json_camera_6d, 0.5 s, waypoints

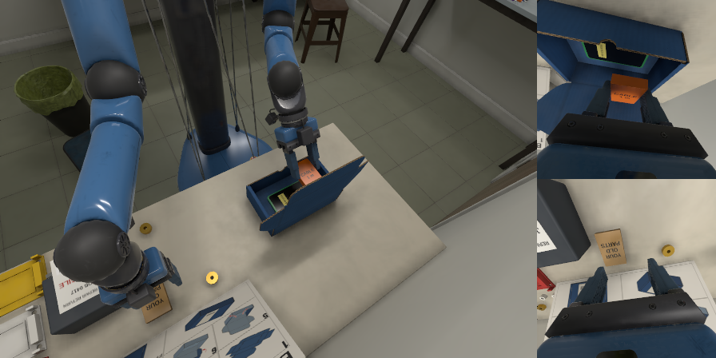R -222 217 502, -1 57 82, 86 -42 30, 72. L 94 -26 653, 26 86 44, 86 -42 30, 51. Base. Camera 1453, 6 -50 -87
{"right": {"position": [-0.222, 0.217, 0.502], "rotation": [-0.515, -0.706, 0.486, 0.857, -0.416, 0.303], "gripper": 0.072}, "left": {"position": [0.094, -0.026, 0.653], "rotation": [-0.444, -0.296, 0.846, 0.857, -0.416, 0.304], "gripper": 0.051}, "base": [0.000, 0.000, 0.000]}

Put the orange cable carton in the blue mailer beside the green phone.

{"right": {"position": [-0.247, 0.243, 0.517], "rotation": [-0.494, -0.731, 0.470, 0.869, -0.397, 0.295], "gripper": 0.072}, "left": {"position": [0.095, -0.027, 0.654], "rotation": [-0.444, -0.295, 0.846, 0.857, -0.415, 0.305], "gripper": 0.049}, "base": [0.000, 0.000, 0.000]}
